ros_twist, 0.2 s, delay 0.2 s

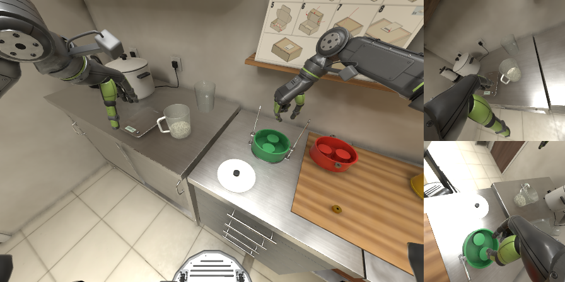R 525 -264 225, 1 -26 -96, -2 96 -26, 15, tips 15 26 124, 15 68 125, 6 44 74, -10 41 66, -21 40 59. L 432 229 317, 0 0 -100, -100 0 0, 96, tips 15 12 123, 21 -106 124, 4 -106 125, -13 -107 122, -28 -104 102. Base. Head 0 46. Camera 104 0 540, 70 0 -72, 0 -100 0

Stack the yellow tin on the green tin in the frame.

right_twist: {linear: {x: -0.196, y: -0.058, z: -0.103}, angular: {x: -0.03, y: -0.04, z: 0.94}}
right_gripper: {position: 0.014}
right_thumb: {thumb_x: 0.000, thumb_y: 0.000, thumb_z: 0.000}
right_index: {index_x: 0.000, index_y: 0.000, index_z: 0.000}
right_middle: {middle_x: 0.000, middle_y: 0.000, middle_z: 0.000}
right_ring: {ring_x: 0.000, ring_y: 0.000, ring_z: 0.000}
right_little: {little_x: 0.000, little_y: 0.000, little_z: 0.000}
left_twist: {linear: {x: -0.002, y: 0.000, z: 0.000}, angular: {x: 0.00, y: 0.00, z: 0.00}}
left_gripper: {position: 0.096}
left_thumb: {thumb_x: 0.000, thumb_y: 0.000, thumb_z: 0.000}
left_index: {index_x: 0.000, index_y: 0.000, index_z: 0.000}
left_middle: {middle_x: 0.000, middle_y: 0.000, middle_z: 0.000}
left_ring: {ring_x: 0.000, ring_y: 0.000, ring_z: 0.000}
left_little: {little_x: 0.000, little_y: 0.000, little_z: 0.000}
cmd_vel: {linear: {x: 0.000, y: 0.000}, angular: {z: 0.00}}
head: {pan: 0.00, tilt: 0.00}
